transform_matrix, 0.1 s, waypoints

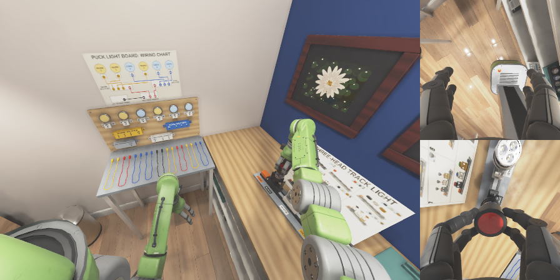R 694 -262 211, 0 -1 -100, -77 63 -1, 39, tips 19 -26 146, 18 29 146, -18 28 146, -18 -26 146. L 390 243 78, 0 0 -100, 0 -100 0, 126, tips 18 74 147, 18 -74 147, -18 -74 147, -18 74 147. Base. Camera 118 18 795, 77 17 -62, 22 -98 0
right matrix: -0.633 -0.774 0.002 0.694 -0.774 0.633 -0.008 -0.262 0.005 -0.006 -1.000 0.211; gripper: 0.039; thumb: 0.019 -0.026 0.146; index: 0.018 0.029 0.146; middle: -0.018 0.028 0.146; ring: -0.018 -0.026 0.146
left matrix: 1.000 -0.004 0.002 0.390 -0.004 -1.000 0.003 0.243 0.002 -0.003 -1.000 0.078; gripper: 0.126; thumb: 0.018 0.074 0.147; index: 0.018 -0.074 0.147; middle: -0.018 -0.074 0.147; ring: -0.018 0.074 0.147
base: 0.000 0.000 0.000

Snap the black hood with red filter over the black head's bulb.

right matrix: -0.639 -0.769 -0.003 0.695 -0.769 0.639 0.003 -0.260 -0.001 0.004 -1.000 0.202; gripper: 0.025; thumb: 0.019 0.008 0.130; index: 0.020 -0.019 0.120; middle: -0.016 -0.019 0.121; ring: -0.016 0.019 0.122
left matrix: 1.000 -0.001 -0.001 0.391 -0.001 -1.000 0.001 0.243 -0.001 -0.001 -1.000 0.078
